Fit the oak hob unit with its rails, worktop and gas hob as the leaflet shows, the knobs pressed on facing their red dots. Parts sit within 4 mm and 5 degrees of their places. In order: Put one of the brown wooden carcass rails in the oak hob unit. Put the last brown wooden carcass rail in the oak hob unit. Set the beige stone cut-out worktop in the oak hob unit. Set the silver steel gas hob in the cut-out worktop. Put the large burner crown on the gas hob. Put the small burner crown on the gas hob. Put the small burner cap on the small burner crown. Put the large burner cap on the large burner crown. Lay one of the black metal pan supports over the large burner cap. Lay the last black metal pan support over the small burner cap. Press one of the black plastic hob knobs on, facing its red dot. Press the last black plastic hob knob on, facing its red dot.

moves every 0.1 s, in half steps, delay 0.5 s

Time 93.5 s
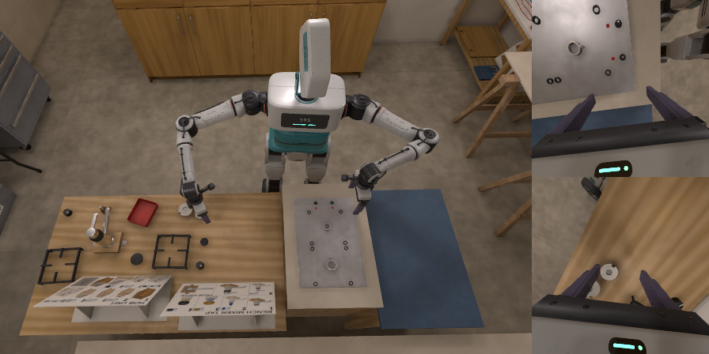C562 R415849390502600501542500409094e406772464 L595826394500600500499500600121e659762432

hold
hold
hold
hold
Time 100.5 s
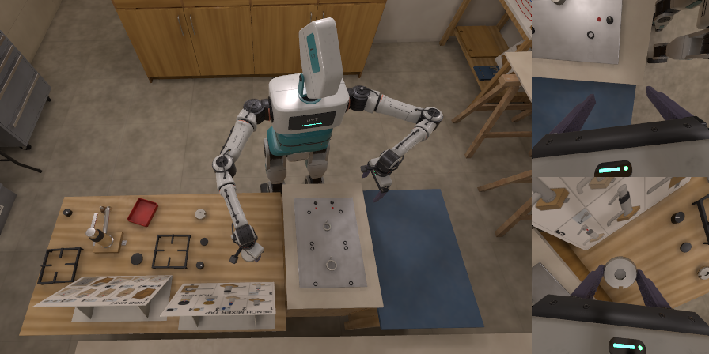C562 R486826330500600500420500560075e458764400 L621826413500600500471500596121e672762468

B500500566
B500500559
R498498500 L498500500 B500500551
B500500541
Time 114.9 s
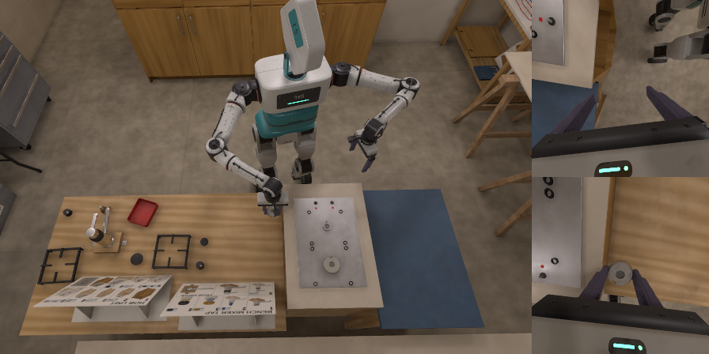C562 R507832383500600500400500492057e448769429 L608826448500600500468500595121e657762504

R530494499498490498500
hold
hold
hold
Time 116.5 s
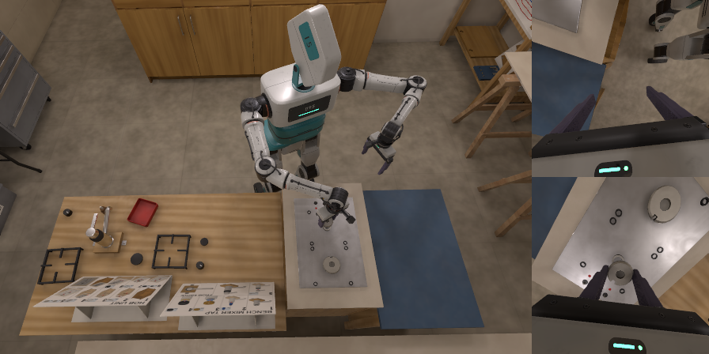C562 R565826367499600500415500448057e498765400 L627826444500600500453499588121e666762508

hold
hold
hold
R500514500
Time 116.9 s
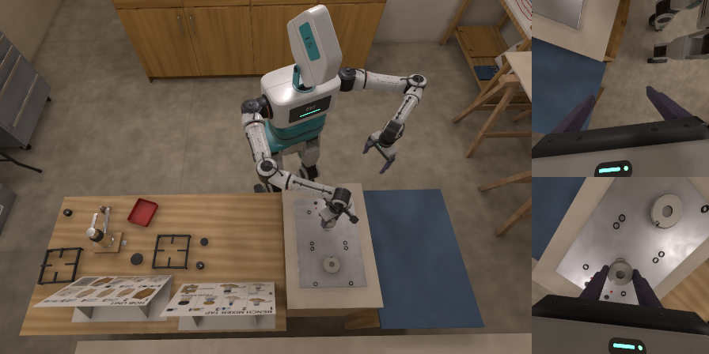C562 R564826368500600500415500448057e497765400 L626826444500600500453500588121e666762508

R498528500500498500500
R498522500
hold
hold
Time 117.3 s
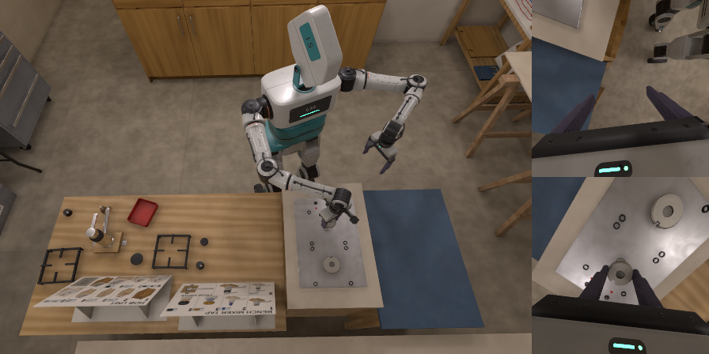C562 R564826368500600500415500448057e497765400 L627826444500600500453500588121e666762508

hold
hold
hold
hold
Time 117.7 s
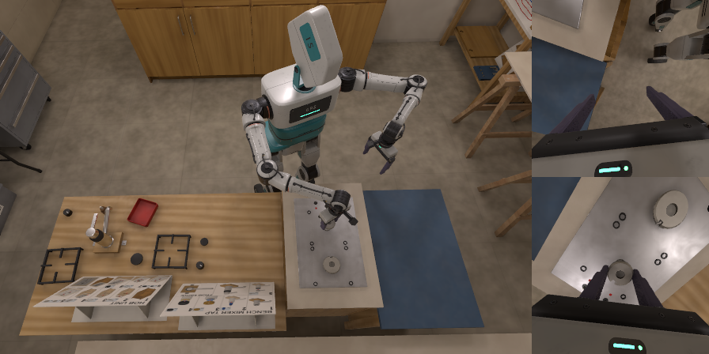C562 R564830367500600500415500447057e497767400 L627826444500600500453500588121e666762508

R500510500
R500522500
R500532500
R500536500
R500534500
R500526500
R500520500
R500516500
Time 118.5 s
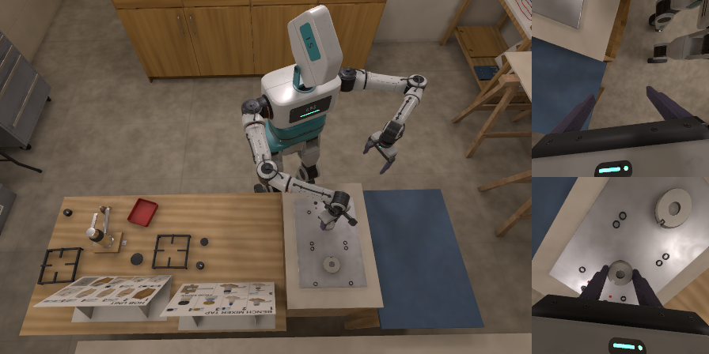C562 R564834367500600500415500447057e497769400 L627826444500600500453500588121e666762508

R500508500
hold
hold
R498502500500500502513
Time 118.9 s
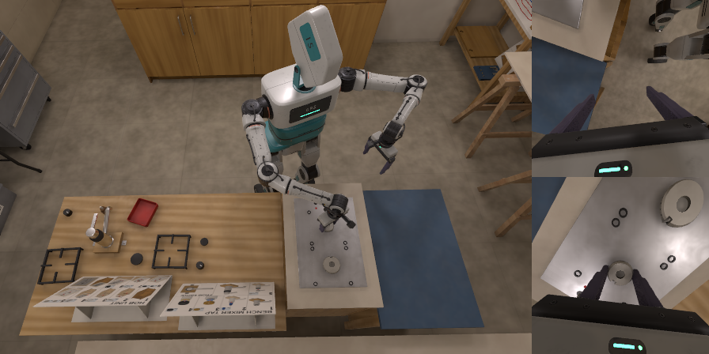C562 R564840367500600500415500447057e497772400 L627826444500600500453500588121e666762508

hold
hold
R500502500
hold
hold
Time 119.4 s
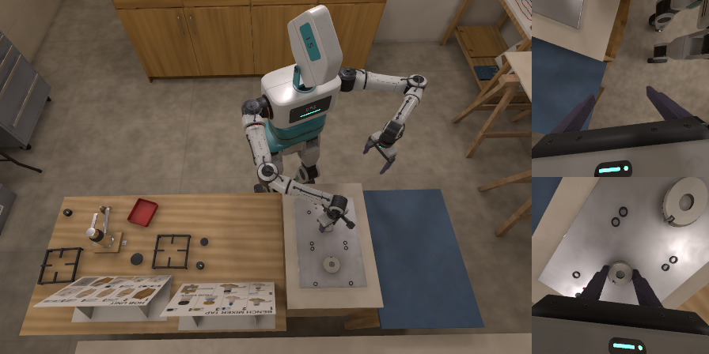C562 R564841367500600500415500447057e497773400 L627826444500600500453500588121e666762508

R500490500
R500472500
R498444500500500498487
R494420499
R468428495e471462491
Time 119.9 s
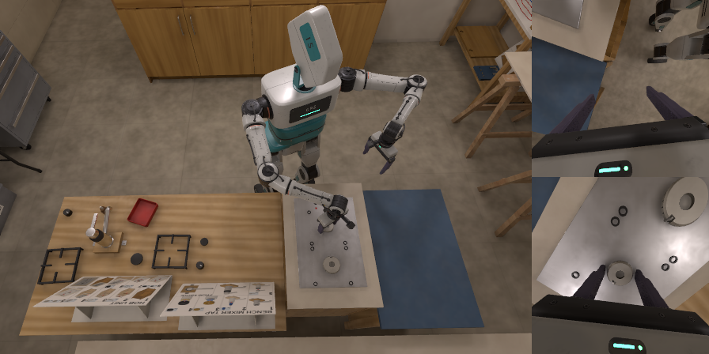C562 R564841367499600500415499447070e497773400 L627826444500600500453500588121e666762508

R423466487e429478487
R391502482502502502500e398498491
R381518483
R383522483
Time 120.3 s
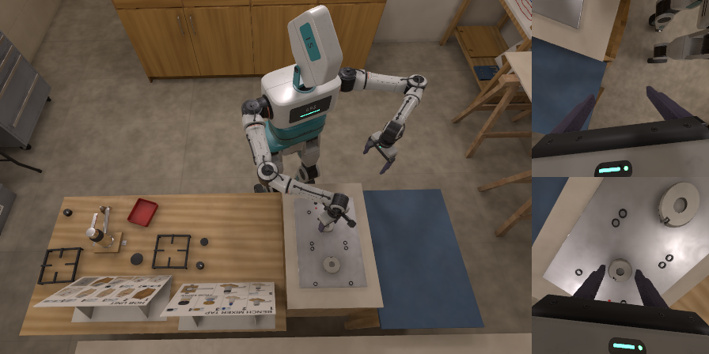C562 R564835368500600500415500447070e496770400 L627826444500600500453500588121e666762508

R385522483
R385524483
R385524483
R385524485e413504530
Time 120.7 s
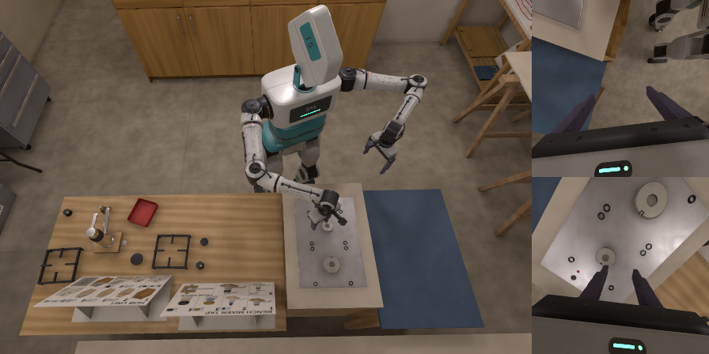C562 R546827365500600500415500448057e476766398 L626826444500600500453500588121e666762508

R385522487e414500536
R385522489500502500500e422500537
R384524491
R384522491
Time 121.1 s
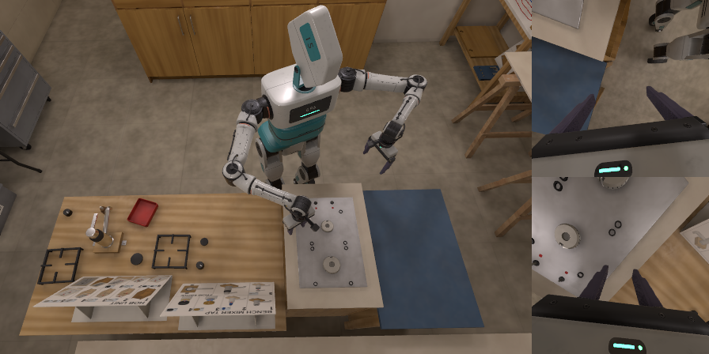C562 R521832361500600500415500447057e455769402 L627826444500600500453500588121e666762508

R384522493
R382522495
R382522497
R384522499
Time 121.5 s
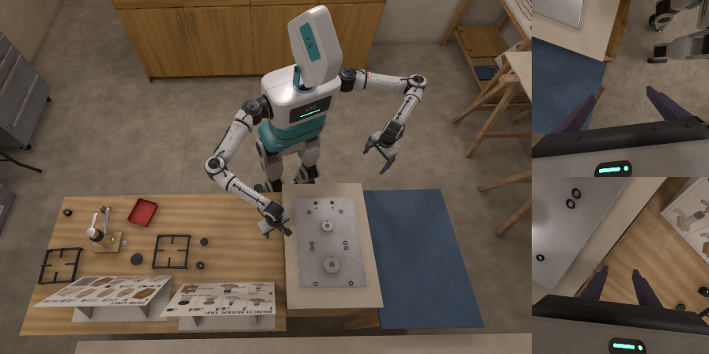C562 R495837358500600500415500448057e438770410 L627826444500600500453500588121e666763508

R386522499
R383524501e469490533
R383524501500502502500
R383522501
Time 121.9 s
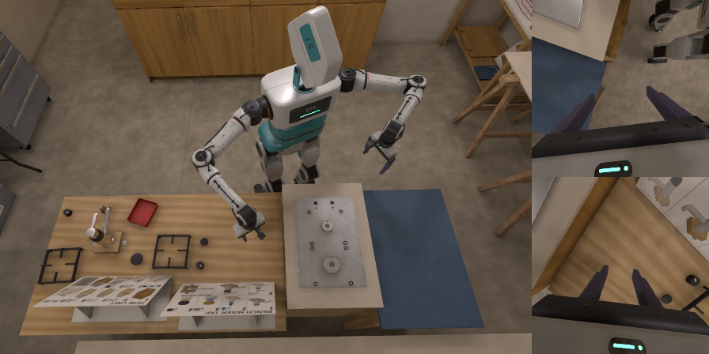C562 R473841357500600500415500448057e428770418 L627826444500600500453500588121e666763508

R385522503
R401518503
R426514501
R454508500
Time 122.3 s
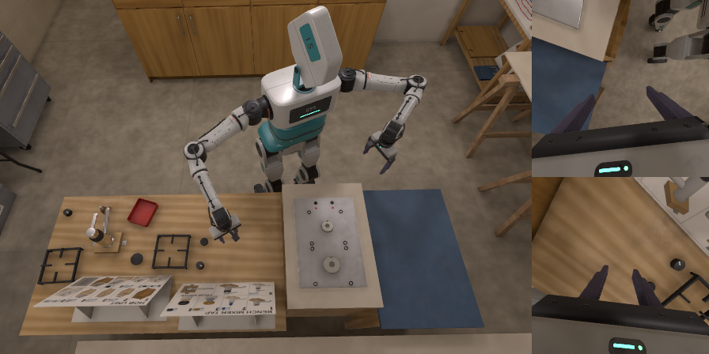C562 R444847357500600500414500448057e418769428 L627826444500600500453500588121e666762508

R480504500
hold
hold
hold
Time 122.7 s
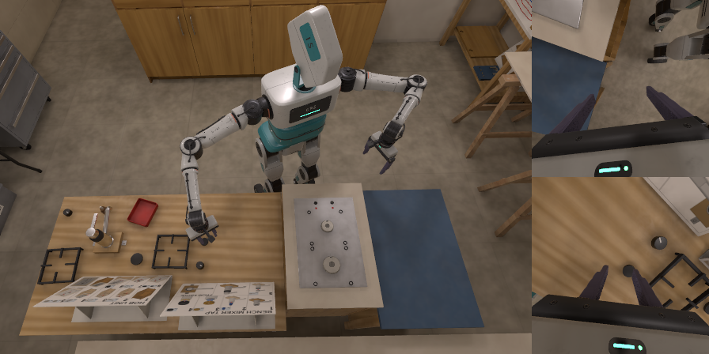C562 R423851358500600500414500449057e416769431 L627826444500600500453500588121e666762508

hold
hold
hold
R500516498
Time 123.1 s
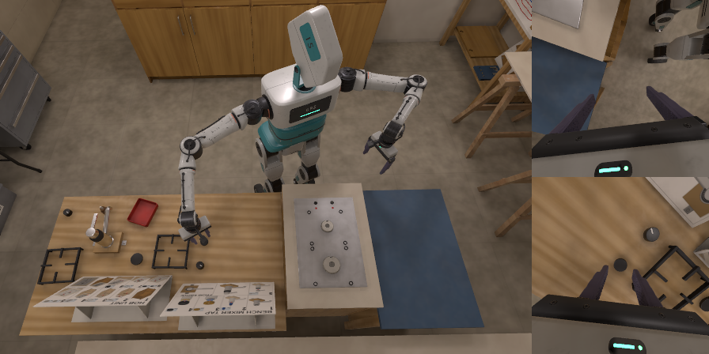C562 R417852358499600500414500449057e416769432 L627826444500600500453500588121e666762508

R500532498
R500546498500500498500
R502550498
R500542500
R500528500
R500514500
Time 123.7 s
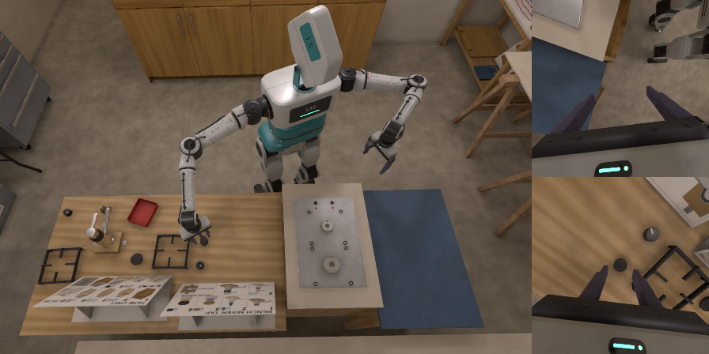C562 R417853358499600500414499449057e416769431 L627826444500600500453500588121e666762508

hold
hold
hold
R500498500500500500460
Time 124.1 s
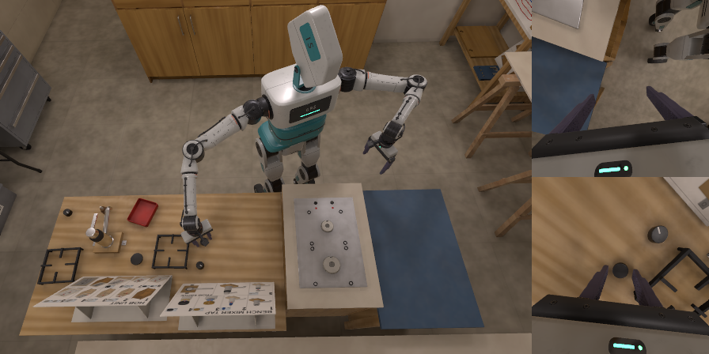C562 R417863358500600500414500449057e418772429 L627826444500600500453500588121e666762508

R500500500500500500460
R500500500500500500460
hold
R500500500500500500460
R500500500500500500490
R500500500500500500490
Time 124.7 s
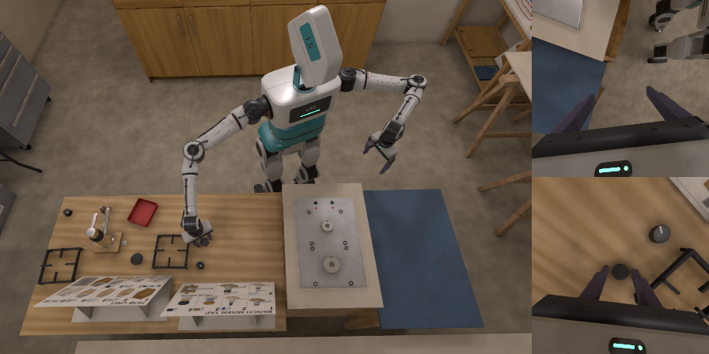C562 R417865358500600500414500449057e418773429 L627826444500600500453500588121e666762508

R500500500500500500490
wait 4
R500482500
R504462498
R524444498
R550436499
R578450499
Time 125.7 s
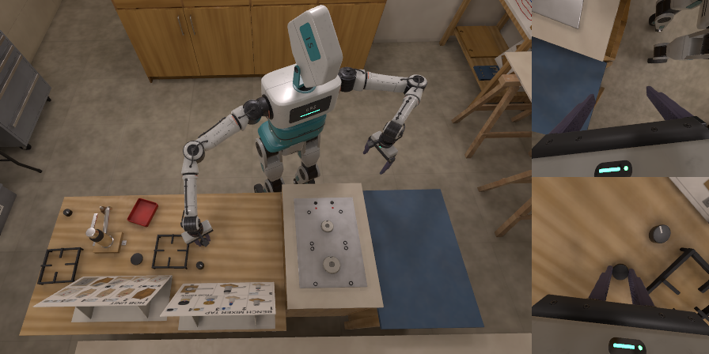C562 R417865358500600500414500449038e418773429 L627826444500600500453500588121e666762508

R602470500
R613480498
R615480499e523496468
R615478499
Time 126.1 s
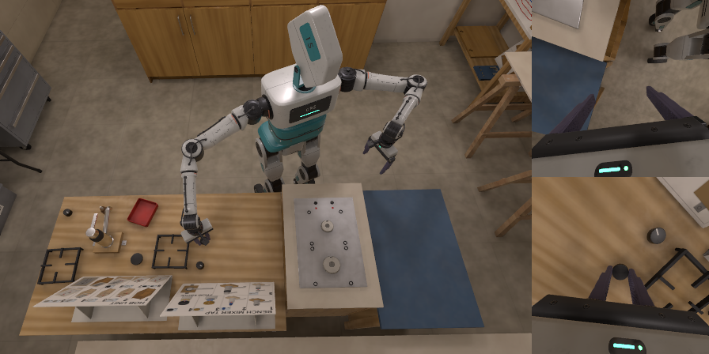C562 R419858358500600500414500449038e417771430 L627826444500600500453500588121e666762508

R615478499
R612480500
R612480500
R612478502
